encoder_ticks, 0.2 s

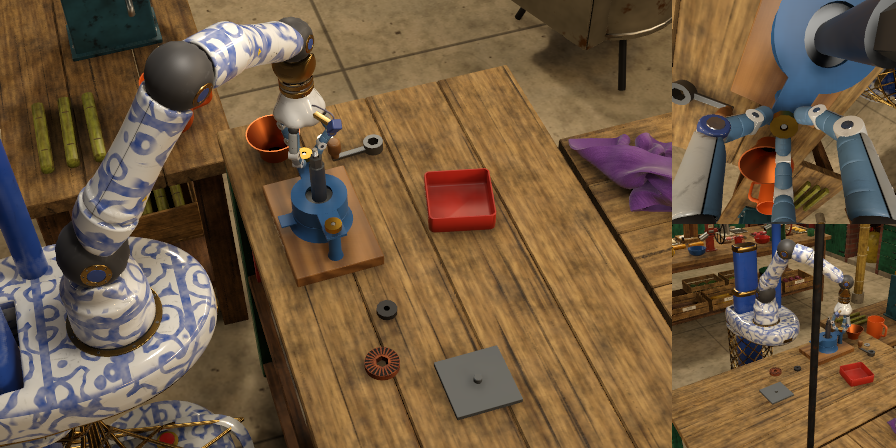R joints 1 28 41 103 -24 59 -129, 449 218 909, 1 -4 -100, -100 2 -1, 26, tips 0 -21 146, 17 10 147, -19 10 147. Torso joints 464. Base. Camera 179 -1192 2295, 15 66 -74, 96 -27 -5
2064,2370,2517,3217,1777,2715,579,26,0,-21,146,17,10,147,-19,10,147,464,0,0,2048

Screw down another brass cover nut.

2018,2352,2453,3218,1814,2702,826,8,0,-9,141,1,1,138,-2,2,138,464,0,0,2048
